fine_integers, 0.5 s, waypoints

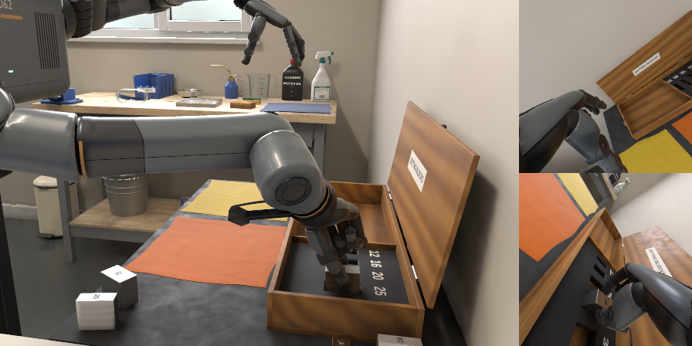R 715 -214 48, 38 -3 -92, 28 96 8, 8, tips 16 29 123, 25 63 124, 6 45 64, -14 42 56. L 563 224 337, 0 0 -100, -100 0 0, 96, tips 17 13 122, 29 -106 123, 6 -107 125, -18 -107 121. Base. Camera 651 -824 368, -10 96 -27, 99 11 1
71509,-21358,4779,4109,27169,344,842,1596,2916,12269,2499,6328,12427,560,4487,6365,-1352,4244,5640,56326,22368,33694,22215,-22193,-8,9600,1690,1269,12194,2906,-10598,12349,560,-10690,12459,-1799,-10703,12099,0,0,0

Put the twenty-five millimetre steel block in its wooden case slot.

71478,-21448,4253,4107,27174,319,0,2008,4515,11775,2300,4635,11828,560,4465,6386,-1342,4248,5631,56308,22325,33714,22219,-22194,-10,9600,1690,1269,12194,2906,-10598,12349,560,-10690,12459,-1799,-10703,12099,40,-1,-2
